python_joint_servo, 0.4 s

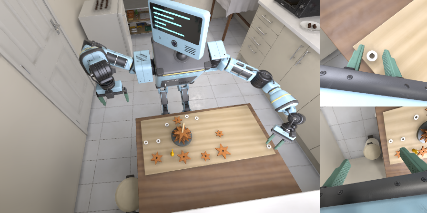R joints 28 126 28 101 131 -102 25, 392 -407 1152, 0 0 -100, 0 100 0, 110. L joints 102 57 -73 51 -63 67 -67, 648 486 813, 38 -48 -79, -78 -63 1, 42. Torso joints 341. Base. Camera 899 -219 1769, -57 4 -82, 14 99 -5
right.servo_j([0.493, 2.199, 0.480, 1.759, 2.279, -1.778, 0.442])
right.gripper.move(0.110)
left.servo_j([1.789, 1.003, -1.281, 0.893, -1.105, 1.162, -1.174])
left.gripper.move(0.042)
torso.move(0.341)
base.move(0.000, 0.000, 0.000)

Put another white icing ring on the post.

left.servo_j([1.771, 1.000, -1.279, 0.887, -1.102, 1.149, -1.184])
